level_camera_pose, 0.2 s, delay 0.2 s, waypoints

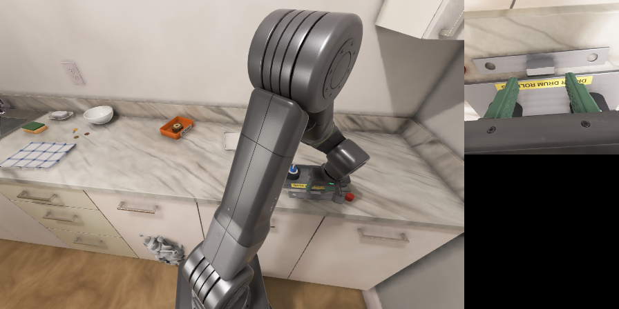R 314 549 443, 3 95 32, -100 0 9, 58. Base. Camera 600, 0 66 75, 100 0 0
R579637361503595532400500509058 B500500500

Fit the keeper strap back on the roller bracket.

R579645361503595531400500509058
